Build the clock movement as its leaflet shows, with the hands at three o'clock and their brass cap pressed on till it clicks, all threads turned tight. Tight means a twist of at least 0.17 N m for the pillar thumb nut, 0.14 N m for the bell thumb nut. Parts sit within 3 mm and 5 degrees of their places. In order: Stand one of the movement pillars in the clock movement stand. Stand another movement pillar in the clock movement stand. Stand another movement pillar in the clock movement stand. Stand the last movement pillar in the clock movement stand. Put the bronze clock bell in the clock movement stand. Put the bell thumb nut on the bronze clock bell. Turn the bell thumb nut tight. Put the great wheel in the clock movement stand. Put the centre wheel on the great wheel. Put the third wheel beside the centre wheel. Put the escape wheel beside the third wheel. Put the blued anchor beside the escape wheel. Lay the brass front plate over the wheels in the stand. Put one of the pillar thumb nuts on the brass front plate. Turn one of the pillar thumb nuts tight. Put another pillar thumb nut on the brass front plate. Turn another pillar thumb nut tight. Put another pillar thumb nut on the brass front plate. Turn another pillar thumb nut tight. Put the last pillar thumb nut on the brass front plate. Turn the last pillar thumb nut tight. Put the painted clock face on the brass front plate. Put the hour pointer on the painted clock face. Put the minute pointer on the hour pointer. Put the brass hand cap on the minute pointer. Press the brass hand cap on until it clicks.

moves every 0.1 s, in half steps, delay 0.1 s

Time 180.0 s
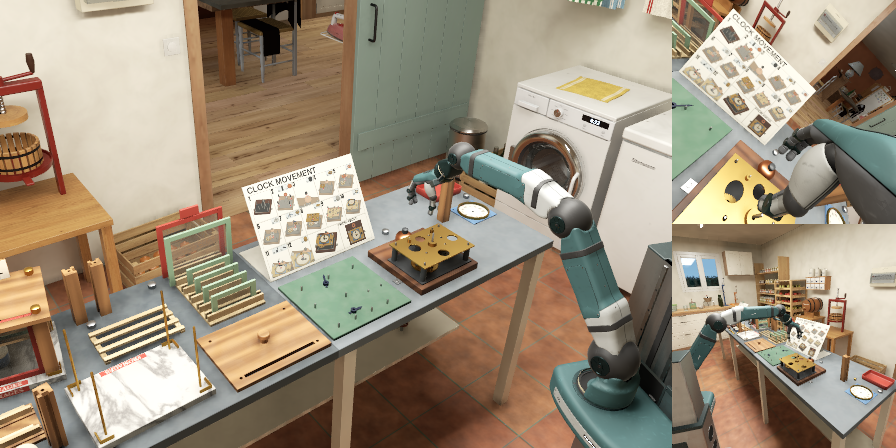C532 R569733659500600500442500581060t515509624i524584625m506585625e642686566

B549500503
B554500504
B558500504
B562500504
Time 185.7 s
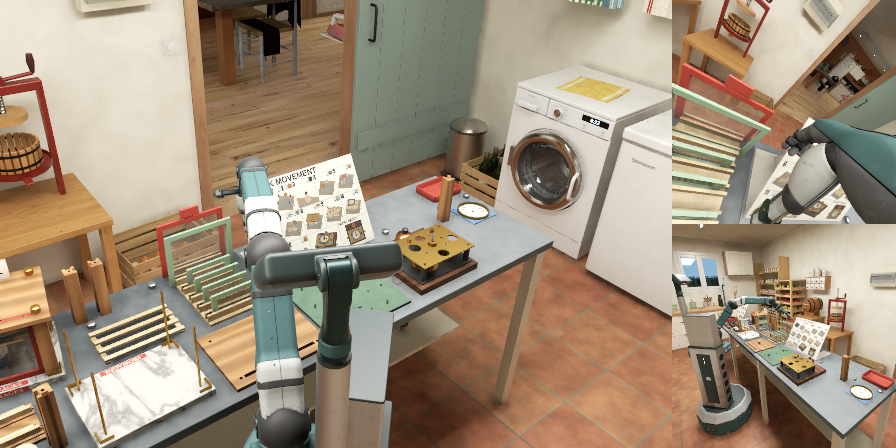C532 R443733635500600500479500598094t515492624i522602626m505600626e470686521

hold
Rm500501500
R497500497t500504501i500496501m500495500
R478508489500494498500t500512501i500488500m500488500
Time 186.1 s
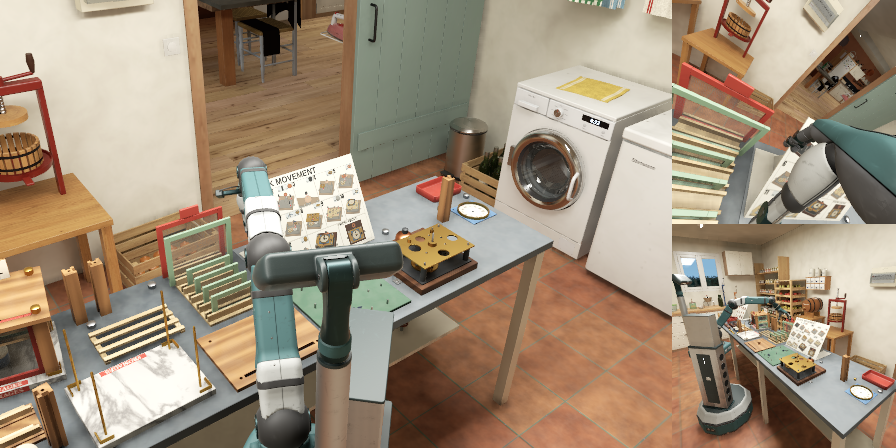C532 R443733635500600500479500598096t515488623i521604625m504606625e470686521

R454516477501486496500t500512501i500490500m500488500
R432524464501480494500t500513500i500493499m500488500
R418530457503476495500t500512500i500492499m500488500
R412532453503474495500t500513500i500489500m500488500
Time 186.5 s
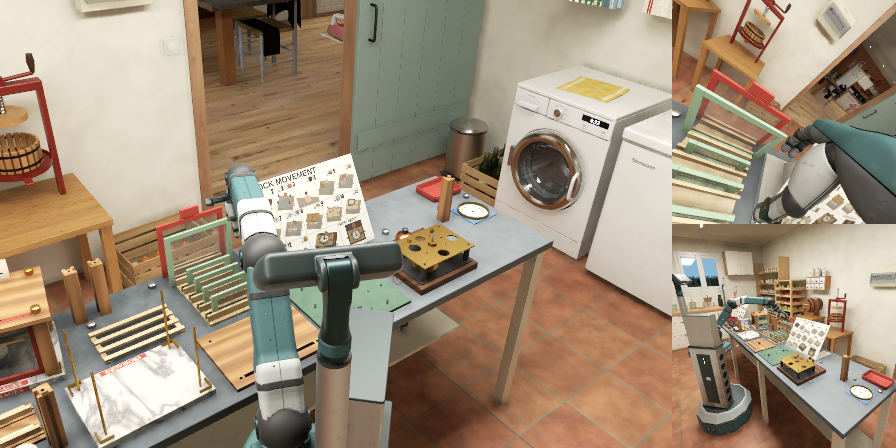C532 R433737630503600501469500595074t515502624i521592625m504592625e468684518

R408534452503472495500t500513500i500488500m500488500
R408532452501472494500t500512500i500488500m500488500
R406534452501474494500t500510500i500490500m500490500
R406534452503474495500t500505499i500495499m500498499
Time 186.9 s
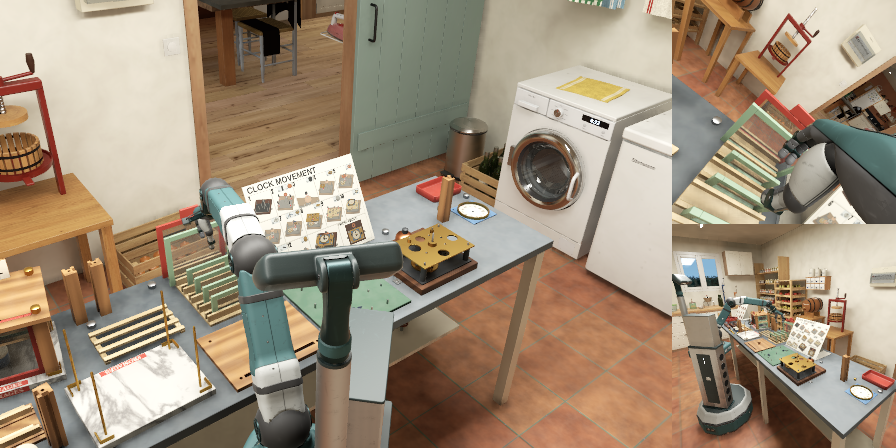C532 R415744621507600504452500588044t515517624i521577625m504577625e463683514

R406534452503472495500t501500500i500497500m500497500
R408534452503472495500t500503500i500496500m500498500
R411536457503474495500t501514497i500489498m500493499
R416542473503478497500t500503500i500498500m500499500
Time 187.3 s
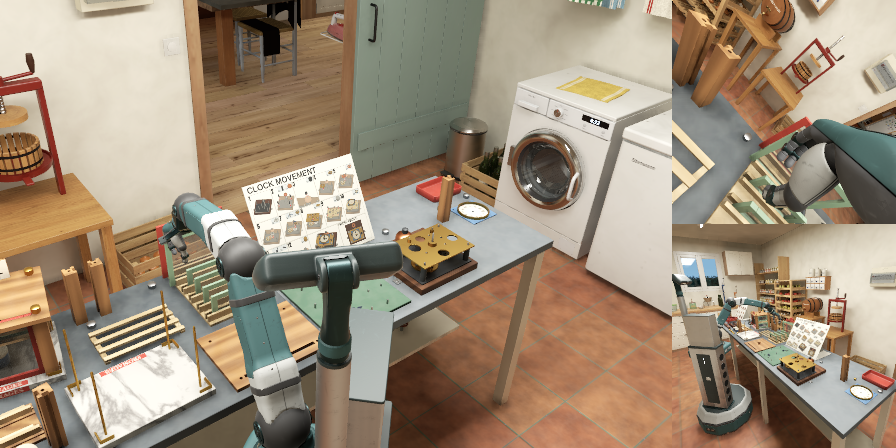C532 R397751612510599509436500577035t515521624i521571625m504572625e458683512

R425548489502484498500t500498500i500503500
R440552511502490498500t499493502i500506501
R453550524502494500500
R464550533
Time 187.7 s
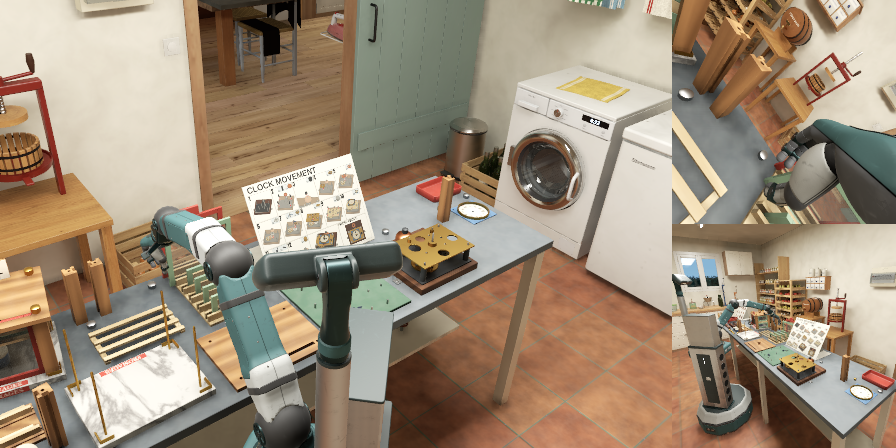C532 R384761611511599511428500569034t515522624i521571625m504572625e451688516

R469550536
R471546538500500500500
R473546539
R473548539
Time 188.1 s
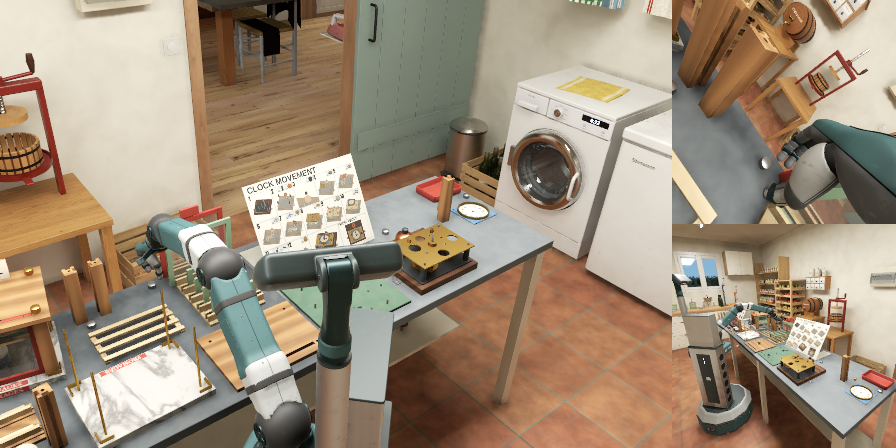C532 R377770619511599511428501569035t515522625i521571625m504572625e445697524

R473548537
R474544535
R476540532
R485526521
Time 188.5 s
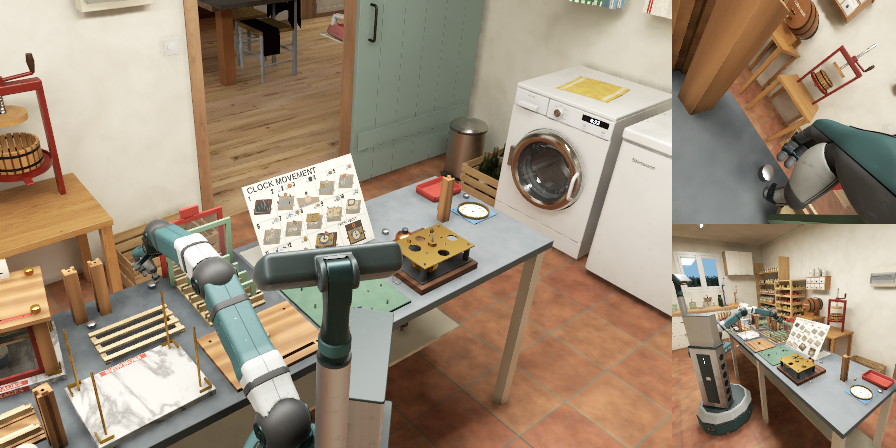C532 R372780626511599511428501569035t515522625i521571625m504572625e439709531

hold
hold
hold
hold
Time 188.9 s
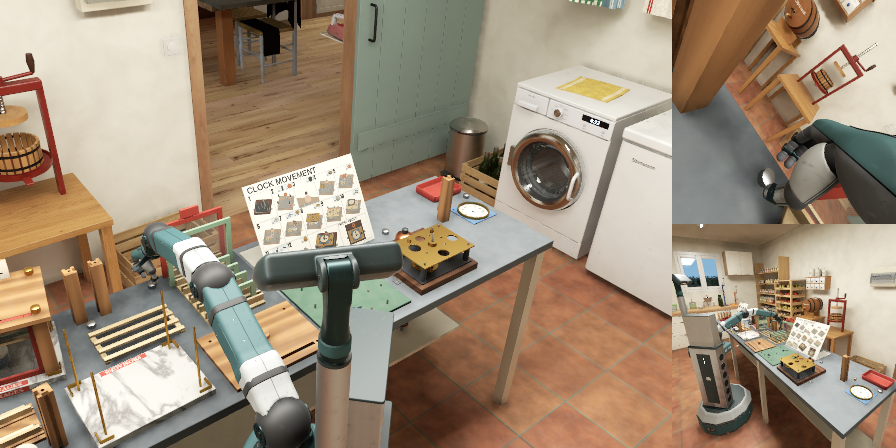C532 R371782628511599511428500569035t515522625i521571625m504572625e438714533

hold
hold
R500498502
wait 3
R500512498
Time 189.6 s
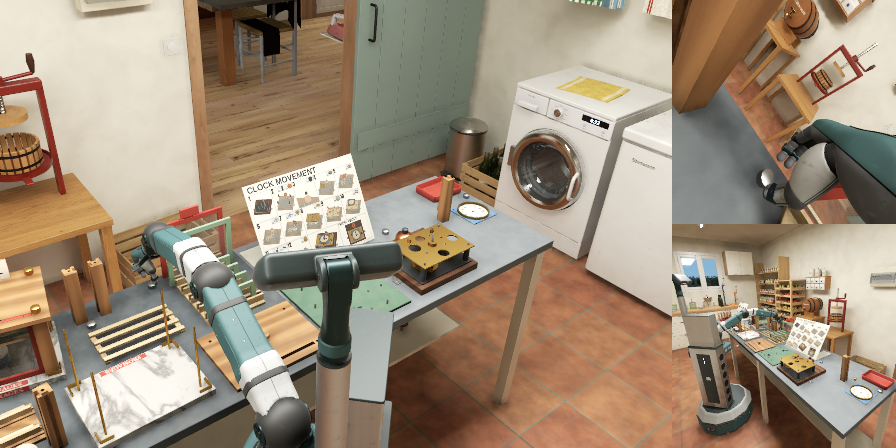C532 R371782629511599511428500569035t515522625i521571625m504572625e438714534

R501524496
R501532496
R500528498
R500518498
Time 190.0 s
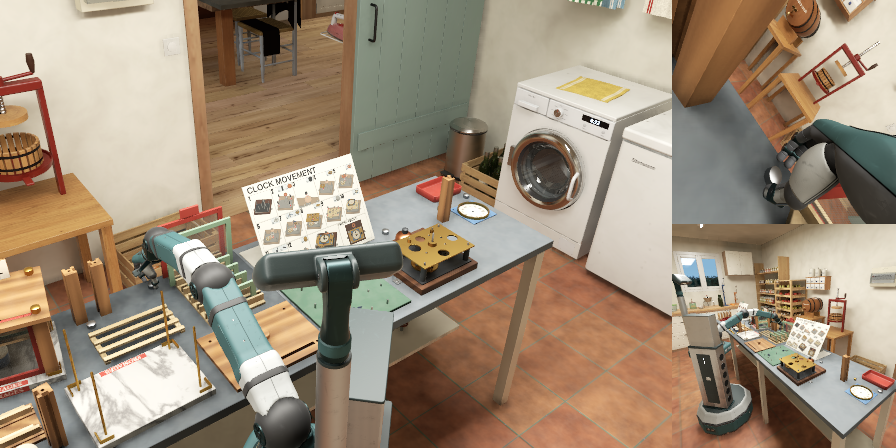C532 R371787628511599511428500569035t515522625i521571625m504572625e437715534

hold
hold
R500500500t500507499i500496500m500495500
hold
Rt500507500i500496500
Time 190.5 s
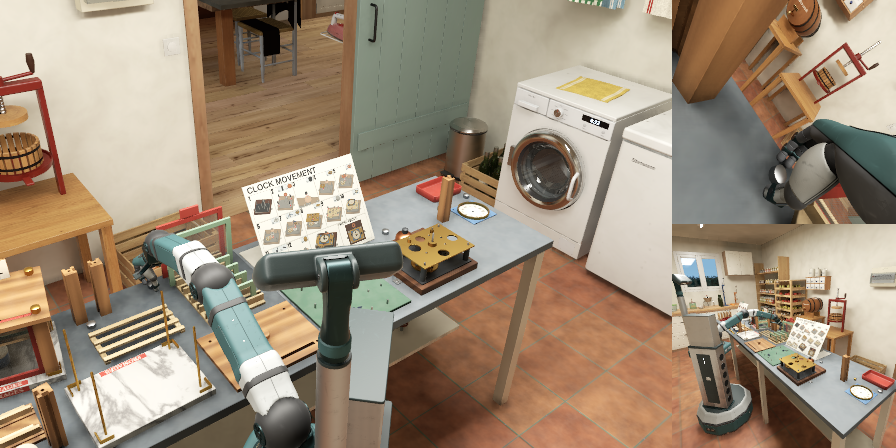C532 R371788628511599511428500569033t515523625i521571625m504571625e437715534

Ri500496500m500495500
Rt500503500i500496500
Rt500499500i500496500m500495500
Ri500496500m501500500
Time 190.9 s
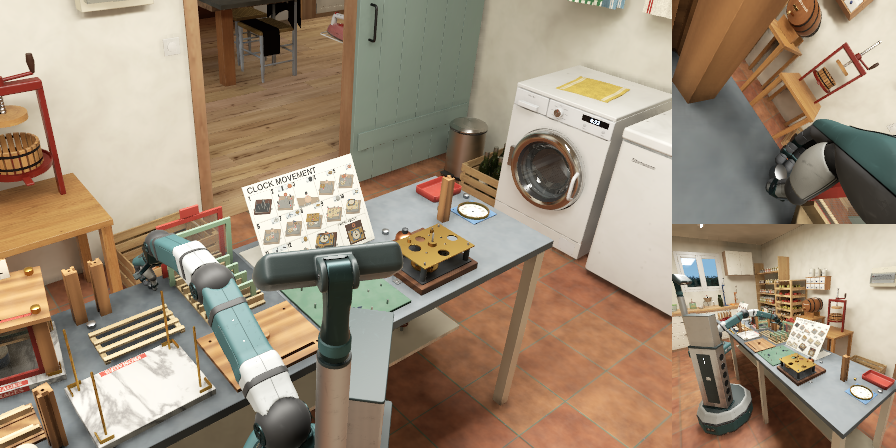C532 R371788628511599511428500569021t515529625i521565625m504565625e437715534

Ri500496500m500501500
Ri500495500
Rt500505499i500499499m500498499
Rt501507498i500499499m500497499
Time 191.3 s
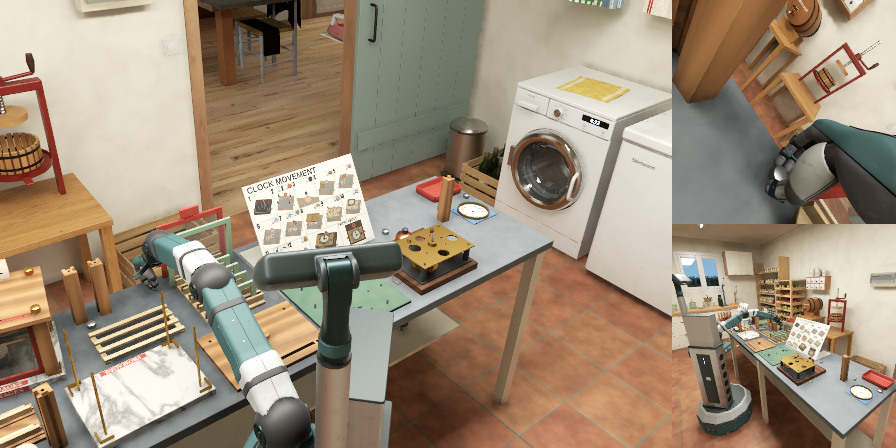C532 R371788628511599511428500569021t515527625i521562626m504565625e437715534

Rt501506499
Rm500498500
Rt500505499i500497499m500497500
Rt500506499i500496499
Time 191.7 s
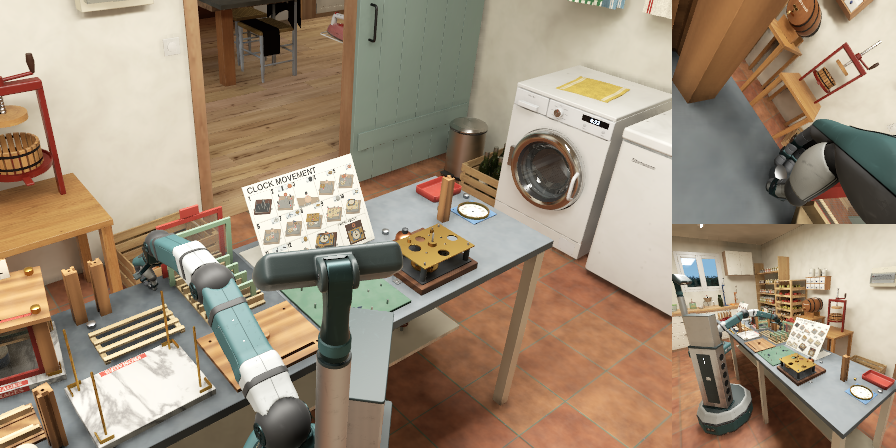C532 R371788628511599511428500569019t515529624i521563625m504564625e437715534

Rm500497499
hold
hold
R500494500
